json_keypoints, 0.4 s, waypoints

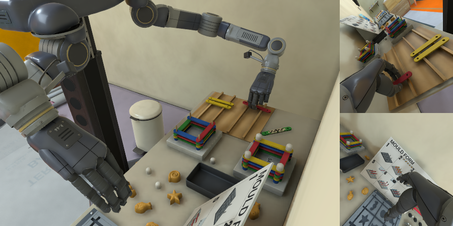R 371 -472 1053, 0 0 -100, 100 0 0, 96, tips 15 -12 123, 21 106 124, 4 106 125, -13 107 122, -28 104 102. L 549 234 811, 0 0 -100, 19 98 0, 15, tips 15 -31 124, 23 -60 125, 6 -60 125, -10 -40 65, -21 -39 59. Base. Camera 629 -660 1397, -38 72 -58, 90 43 -7
{"right": {"points": [371.5, -472.3, 1172.9, 313.3, -472.3, 1053.1, 429.3, -472.3, 1052.8], "thumb": [14.9, -12.0, 123.1], "index": [21.1, 105.6, 124.2], "middle": [3.9, 106.3, 125.3], "ring": [-12.5, 106.7, 121.6], "little": [-28.1, 104.4, 102.2]}, "left": {"points": [548.9, 233.9, 931.2, 552.0, 250.8, 811.2, 545.3, 216.8, 811.3], "thumb": [15.1, -30.5, 124.5], "index": [23.4, -60.0, 125.2], "middle": [5.8, -60.5, 125.5], "ring": [-9.6, -40.0, 65.2], "little": [-21.1, -39.4, 58.6]}, "base": [0.0, 0.0, 0.000]}

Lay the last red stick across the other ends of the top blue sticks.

{"right": {"points": [372.0, -472.3, 1173.4, 313.9, -472.4, 1053.5, 429.9, -472.4, 1053.4]}, "left": {"points": [520.6, 198.0, 981.2, 521.8, 213.9, 861.3, 520.3, 183.2, 861.2], "thumb": [15.1, -33.3, 124.5], "index": [23.3, -58.8, 125.5], "middle": [6.0, -59.3, 125.5], "ring": [-9.6, -40.8, 64.2], "little": [-20.7, -39.4, 58.9]}, "base": [0.1, 0.5, 0.000]}
